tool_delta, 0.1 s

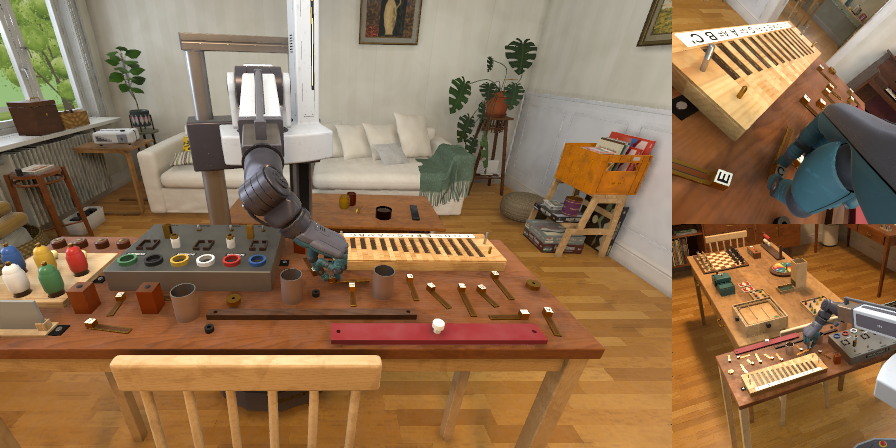R -9 398 572, 3 100 1, 99 -3 13, 0, tips 16 41 122, 15 66 123, 6 35 80, -8 28 68, -16 30 59. Base. Camera 426, 1 44 90, 100 -2 0

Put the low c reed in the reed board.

R501510462500499504500t502516493i502486497m500499496r500499497l500500499 B500500500
